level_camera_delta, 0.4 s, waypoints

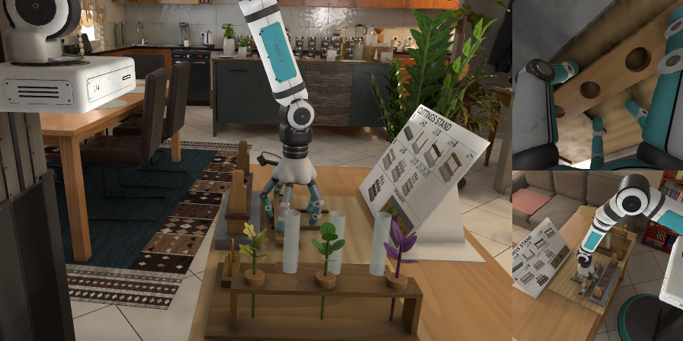R 99 446 990, 1 100 0, 100 -1 -2, 95, tips 0 -56 147, 112 -36 129, 33 45 146, -33 45 147, -110 -35 132. Base. Camera 475, 1 32 95, 100 -2 0

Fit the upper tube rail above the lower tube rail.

R500500500500500500485t500509500i500500500m495493500r505493500l497499497 B500500500
